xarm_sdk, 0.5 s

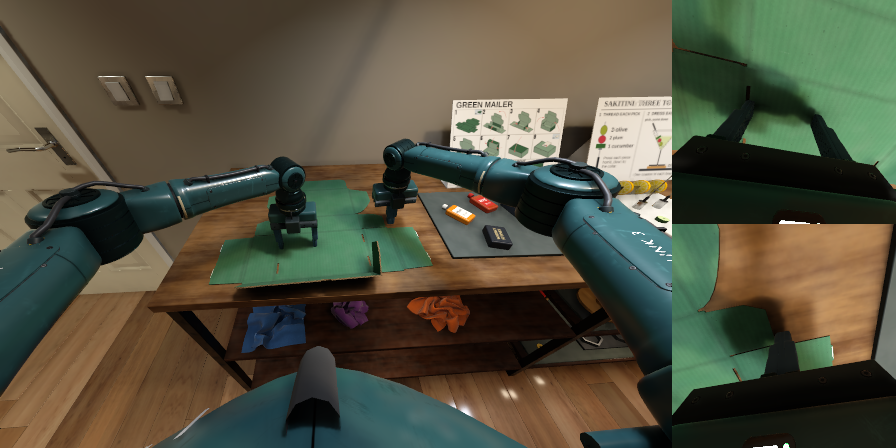R 613 -204 23, 5 -7 -100, 1 -100 7, 0. L 542 68 15, 1 0 -100, 3 -100 0, 80. Base. Camera 110 -6 457, 75 -5 -66, -7 -100 0
right.set_servo_cartesian([612.7, -204.0, 23.2, 176.1, -2.9, 0.9])
right.set_gripper_position(0)
left.set_servo_cartesian([541.6, 68.4, 14.8, -180.0, -0.3, 1.7])
left.set_gripper_position(619)
base.move(0.0, 0.0, 0.0)

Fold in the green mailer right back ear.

right.set_servo_cartesian([615.1, -204.0, 19.0, 176.1, -2.8, 0.9])
right.set_gripper_position(2)
left.set_servo_cartesian([540.7, 69.0, -0.1, -180.1, 0.1, 1.2])
base.move(0.0, -0.1, 0.0)
